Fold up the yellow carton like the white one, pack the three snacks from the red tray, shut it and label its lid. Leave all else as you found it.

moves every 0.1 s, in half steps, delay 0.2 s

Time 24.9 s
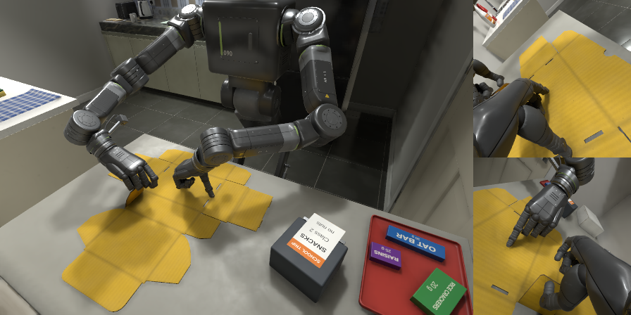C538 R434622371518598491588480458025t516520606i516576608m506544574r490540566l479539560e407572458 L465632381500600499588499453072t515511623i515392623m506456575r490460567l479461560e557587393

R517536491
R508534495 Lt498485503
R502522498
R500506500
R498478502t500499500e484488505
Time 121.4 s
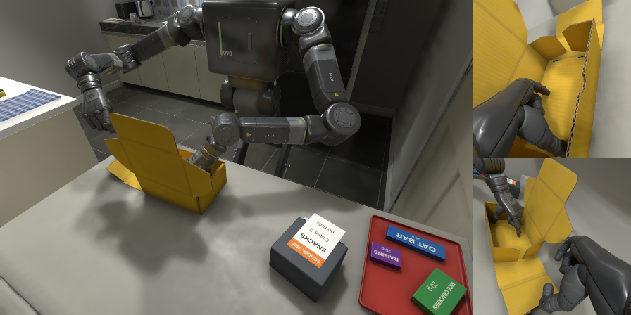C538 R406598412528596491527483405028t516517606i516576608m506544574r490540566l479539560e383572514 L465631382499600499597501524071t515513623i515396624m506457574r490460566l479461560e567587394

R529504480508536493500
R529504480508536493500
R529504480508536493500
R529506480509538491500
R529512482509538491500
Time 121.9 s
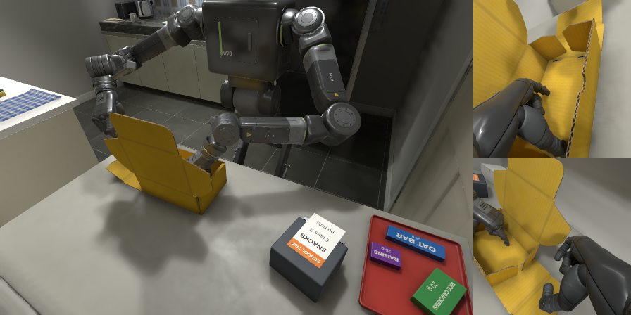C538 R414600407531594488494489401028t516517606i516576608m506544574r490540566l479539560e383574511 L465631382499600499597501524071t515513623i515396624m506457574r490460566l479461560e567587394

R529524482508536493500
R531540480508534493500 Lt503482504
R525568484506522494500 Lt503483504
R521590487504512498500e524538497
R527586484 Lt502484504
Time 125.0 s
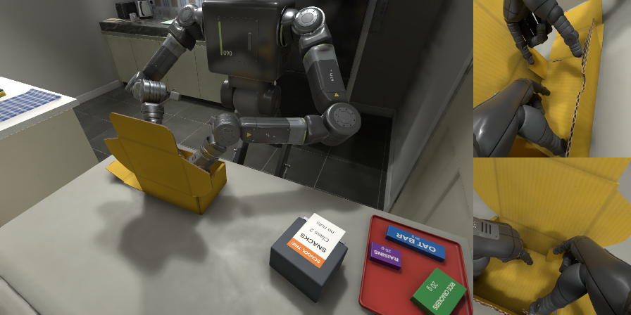C538 R443615392533593484456500410067t520489623i516599626m506544574r490540566l479539560e400593488 L465631382499600499597501524071t515513623i515397624m506457574r490460566l479461560e567587394

R431462554t496497500i500507498
R437476546t496497500i500507498
R454484535
R477492517
hold
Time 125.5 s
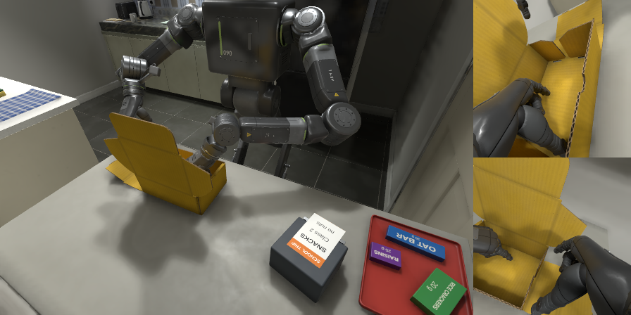C538 R428602404533593484456500410071t516488623i515604624m506544574r490540566l479539560e389583501 L465631382499600499597501524071t515513623i515397624m506457574r490460566l479461560e567587395

hold
Lt503486504
hold
R498500500t500507502i500491502
R500496508498494500500t500513502i500485502
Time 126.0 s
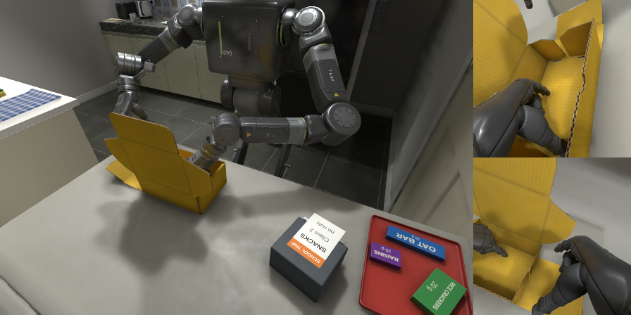C538 R425601406533593484456500410071t515488623i515605624m506544574r490540566l479539560e388581504 L465631382499600499597501524071t515513623i515397624m506457574r490460566l479461560e567587395

R497494514498486502500t500515500i500484497
R489498511496474506500t500511498i500488492
R482504505496466508500t500508493i500489485 Lt503486503
R476508501493464510500t500509487i501490486
R476508501494464508500t501510485i500497493
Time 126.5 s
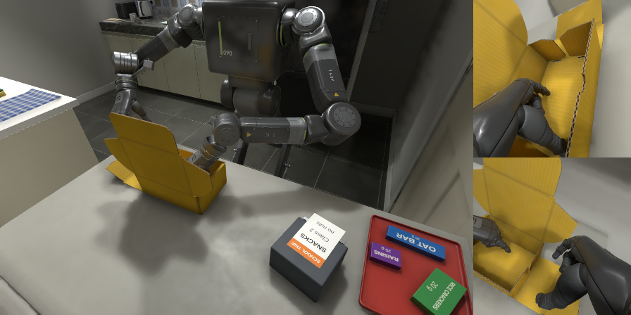C538 R424600409533593486469497405045t515505623i515585620m506544574r490540566l479539560e386579508 L465631382499600499597502524071t515513623i515397624m506457574r490460566l479461560e567587395

R476508501494464508500t500504491i500498496
R476506501493464510500t500504494
R478506501493464510500t499504500i500496498m500500499r500500499l500500499 Lt503485504i502512503
R478506501494464508500t500502498i500499500m501500500r499500500l501500500
R478506501494464508500t500503499i500496499m500500499r500500499l500500499 Lt503484504
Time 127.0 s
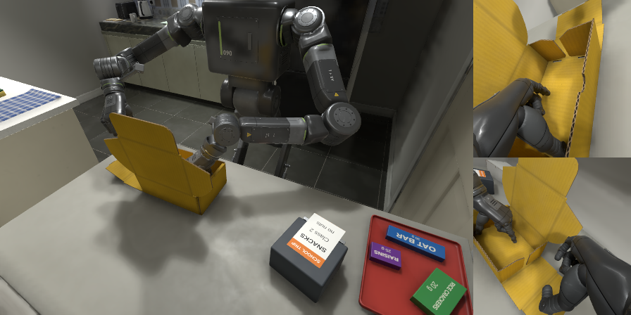C538 R417602410529595491502490401030t516515608i516577607m506544574r490540566l479539560e384575512 L465631382499600499597502524072t515514622i515397624m506457574r490460566l479461560e567587395

R476506503493464510500t501508498i501492498m500500497r500500497l500500498
R478508503493464510500t500500499i500499500m500500501r501500500l500500501
R478508503493464510500i499504501r500500501l500500501 Li501512503
R478506501495464510500m500500502 Lt502484504
R478506501496464508500t500498500 Lt502483504
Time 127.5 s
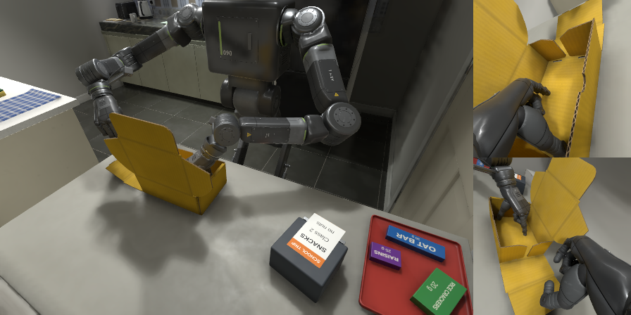C538 R411604411524597494536485408022t516521606i517572607m506544573r491540565l479539559e384574511 L465631382499600499597502524072t515513623i516397624m506457574r490460566l479461560e567587395

R478508501494464508500i500501500
R480508503493464510500
R480506503493464510500
R478508503495464510500
R478512503494464508500 Lt502484504
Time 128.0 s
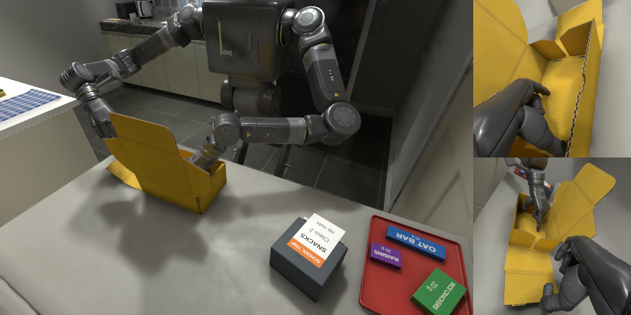C538 R405606412518598495565485426027t516518606i516576607m506544574r490540566l478539559e384575506 L465631382499600499597501524072t515513623i515397624m506457574r490460566l479461560e567587395

R478520503494464506500 Lt502485504
R478538503492466504500 Lt502486504
R480552503490470499500
R486556501492482496500
R492548500494492496500
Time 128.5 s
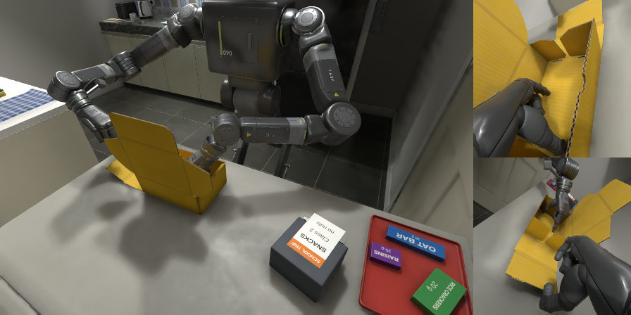C538 R399613413515599493586484451027t516518606i516577607m506544574r490540566l478539559e386576499 L465631382499600499597502524071t515513623i515397625m506457574r490460566l479461560e567587395

R498528500
hold
hold
hold
Lt502485504
hold
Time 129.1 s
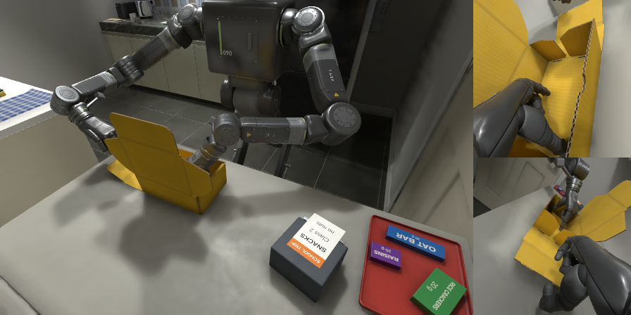C538 R398621414518598491588480457027t516518606i516577607m506544574r490540566l478539559e388580498 L465631382498600499597502524071t515513623i515397625m506457574r490460566l479461560e567587395

hold
R504516496e500502500
R508532495e504508498
R508538495e508512496
R506534494e508512496
R504520496
R502506498 Lt502484504
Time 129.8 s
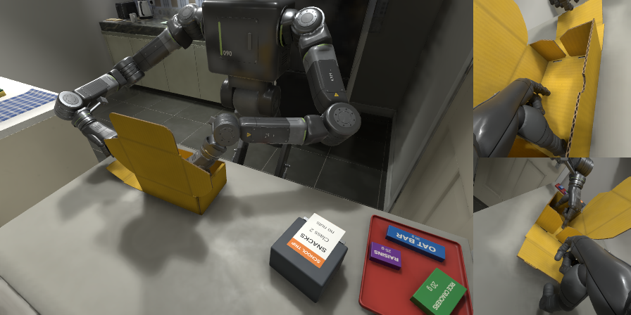C538 R399626413518598491588480457027t516518606i516577607m506544574r490540566l478539559e389581497 L465631382499600499597502524071t515513623i515397625m506457574r490460566l479461560e567587394

hold
hold
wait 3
R525498485502500502500
R548492475504500504500
R554460471500500502500
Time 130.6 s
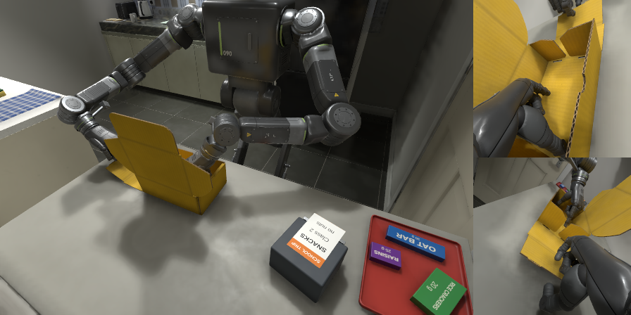C538 R399629413518598491588480457027t516518606i516577607m506544574r490540566l478539559e389582497 L465631382499600499597502524071t515513623i515397625m506457574r490460566l479461560e567587394

R548428473498500496500
R544416477
R546420477
R550430473
R558438469e500482472
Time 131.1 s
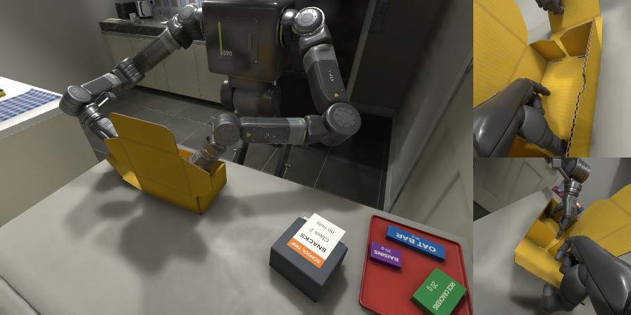C538 R412617407518598491588480457028t516517607i516577607m506544574r490540566l478539559e389580493 L465631382499600499597502524071t515513623i515397625m506457574r490460566l479461560e567587394

R566450466
R568460464
R566474466 Lt503484504i501512503
R560484470
R552494473 Lt502483504
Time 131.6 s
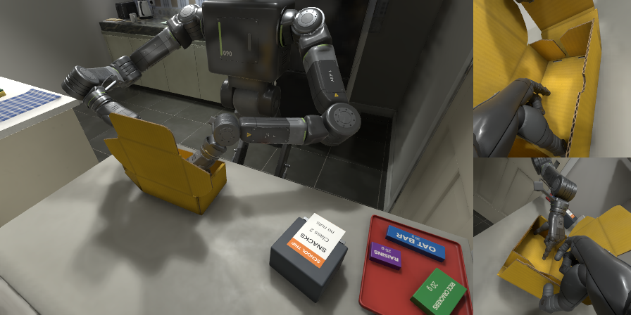C538 R427601399518598491588480457028t516517607i516577607m506544574r490540566l478539559e391577485 L465631382499600499597502524071t515513623i515397625m506457574r490460566l479461560e567588394

R548500475
R546506475
R548512475
R546518477t501500500
R537516480
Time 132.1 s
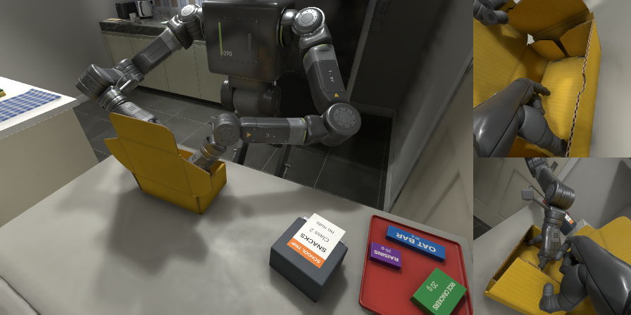C538 R441600392518598491588480457028t516517606i516577607m506544574r490540566l478539559e395578476 L465631382499600499597501524071t515513623i515397625m506457574r490460566l479461560e567588394

R513486491 Li500512503
R484452505
R452442523
R428452536t499500500e462472538
R413462541e461474548
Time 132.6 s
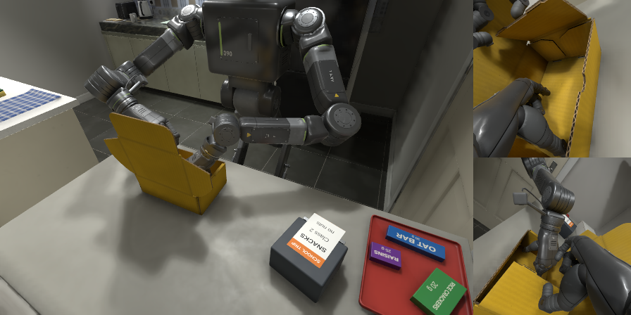C538 R447598389518598491588480457028t517517607i516577607m506544574r490540566l478539559e398577472 L465631382499600499597501524071t515513623i515397625m506457574r490460566l479461560e567588394

R409472543e465480550
R411484545500500498500e469486552 Li501511503
R411496547 Li501511502
R409508548 Li501510502
R411518551
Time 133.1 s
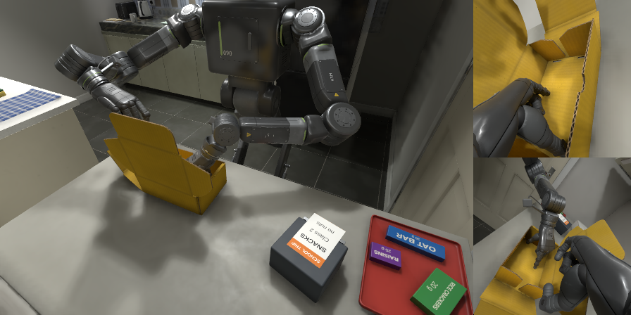C538 R426588400518598491588479457028t516517607i516577607m506544574r490540566l478539559e388571484 L465631382499600499597501524071t515513623i515397625m506457574r490460566l479461560e567587394

R413522549
R415522549 Li501511503
R417522547 Lt503484504i502512503
R423520543
R438516534
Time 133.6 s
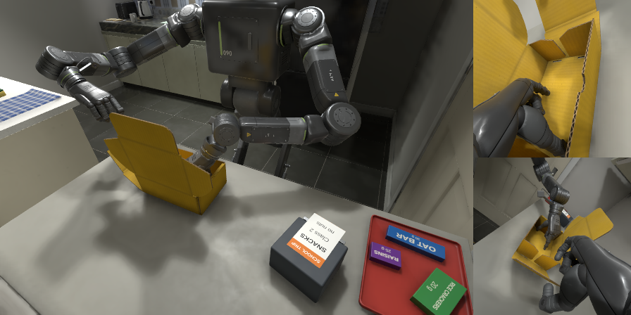C538 R402592414519598490588479457028t516517607i516577607m506544574r490540566l478539559e384570498 L465631382499600499597501524071t515513623i515397624m506457574r490460566l479461560e567587394

R456512523 Li501512503
R477506511
hold
hold
hold
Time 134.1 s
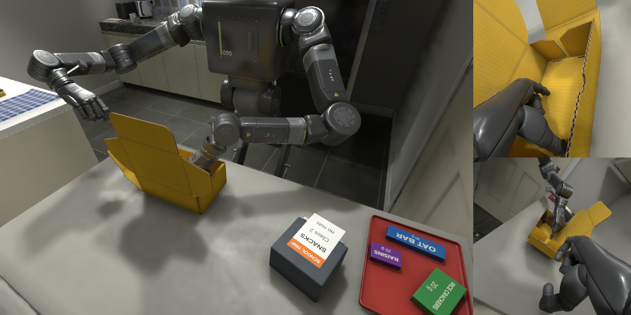C538 R388596422519598491588479457028t516517607i516577607m506544574r490540566l478539559e382569503 L465631382499600499597502524071t515513623i515397624m506457574r490460566l479461560e567587394

Lt502484504
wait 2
Rt501499502i500502503 Lt503485504
Rt502494510i498509512
Rt501485516i498520516
Rt498476514i500524512
R500500498t497479507i501515505
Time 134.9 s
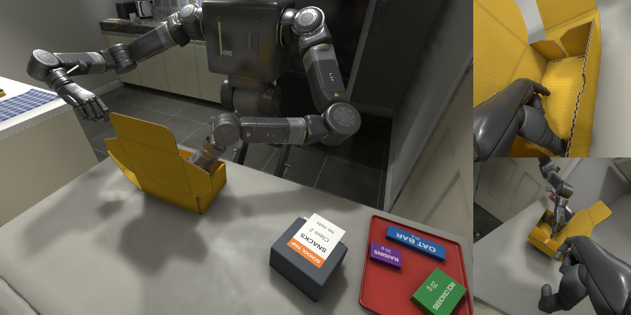C538 R388596422519598491588479457035t517513613i515583616m506544574r490540566l478539559e382569503 L465631382499600499597502524071t515513623i515397625m506457574r490460566l479461560e567587394

Rt500487501i501506500
Rt500494499i501502499 Li502511503
Ri500502499
hold
R502500498500500502500t499502500i499495501
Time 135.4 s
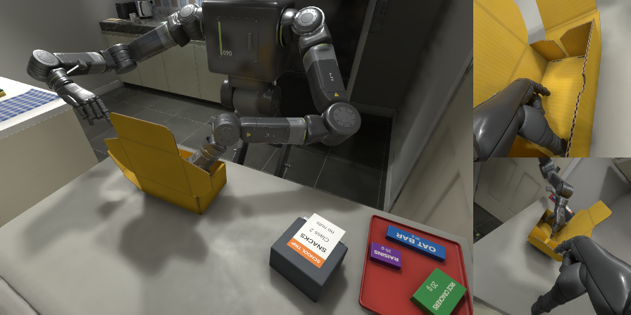C538 R388596422519598491588479457070t516489623i515604624m506544574r490540566l478539559e382569503 L465631382499600499597502524071t515513623i515397625m506457574r490460566l479461560e567587394

R513516491502500504500t500507501i500487502
R527534484504500506500t500512501i500483501e502506496 Li501511502
R531542482t500515501i500486501
R523538487t499513500i500488500
R521532489t499512500i500495500 Lt502485504
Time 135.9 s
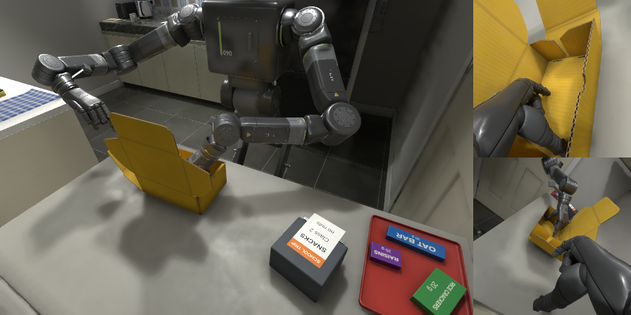C538 R391601421516598492588482457054t516497624i515590625m506544574r490540566l478539559e383570503 L465631382499600499597502524071t515513623i515397625m506457574r490460566l479461560e567587394

R523524487t500511500i500496500
R527516484t500505500i500496500
R533510482t500503500
R546492477495500490500t500499500i500498500
R556476469487500475500t501509499i501491499m500500498r500500499l501500499
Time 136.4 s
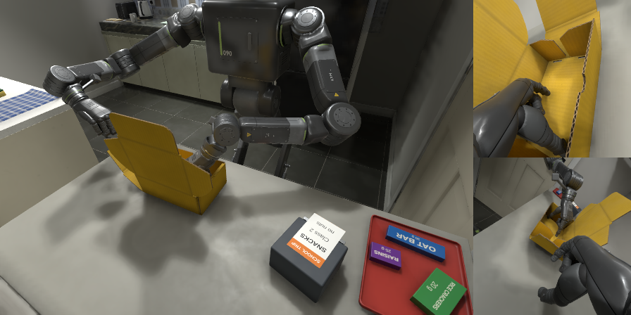C538 R398608417516598492588482457034t515513624i515580625m506544574r490540566l478539559e384574502 L465631382499600499597502524071t515513623i515397624m506457574r490460566l479461560e567587394

R566472464484500467500t500502500i500499500m500499500r500500501l501500500
R575480460484500467500i500502500m500500501 Lt502486503
R579494459484500467500m500500501r500500501
R579510459484500467500i500504500
R575518460i499503500e527534482
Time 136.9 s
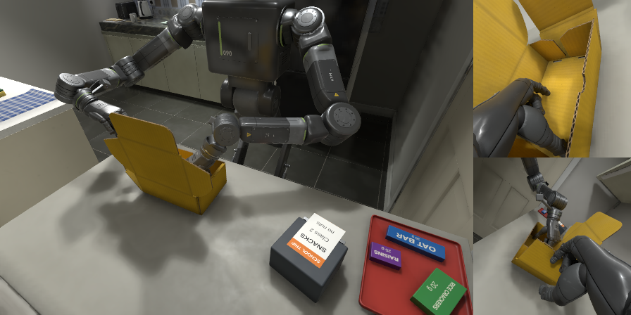C538 R415603409538590481581457460029t515516624i515577625m506543574r490540566l479539559e388580498 L465631382499600499597502524071t515513623i515397624m506457574r490460566l479461560e567587394

R570522464500502500500 Lt502485504
R564528468507500516500
R556536471513500525500 Lt502484504
R537534478514500527500i501500500
R521528487512500527500
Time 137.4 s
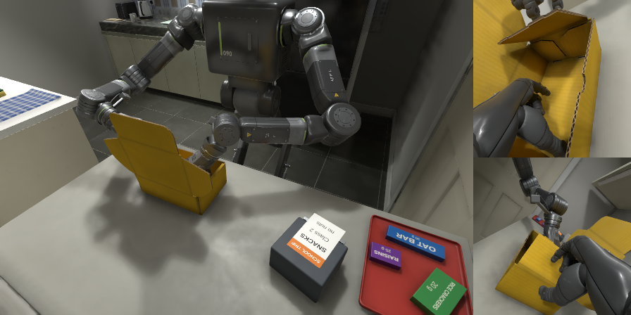C538 R434608400542588479579453461031t515515624i514579625m506543574r490540566l479539559e395588492 L465631382498600499597502524071t515513623i515397624m506457574r490460566l479461560e567588394

R510524493512500527500
R508522494512500527500
R504516496509500519500 Lt502484504
hold
Ri500500501
